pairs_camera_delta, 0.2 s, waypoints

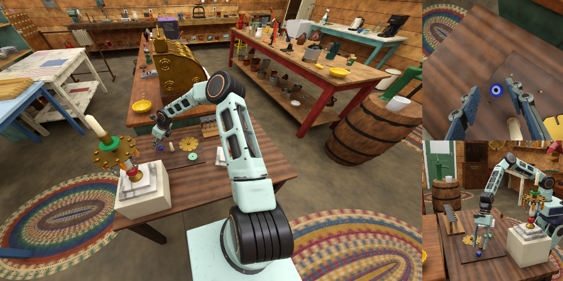R -327 11 874, -42 49 76, 37 -68 64, 52. Base. Camera 1523, 0 -67 -74

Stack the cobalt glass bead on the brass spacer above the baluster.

position x=-2 y=+7 z=+15 rotation rx=+0.6 ry=+0.0 rz=+0.3 | base forward=+0 left=+0 turn_left=+0.0
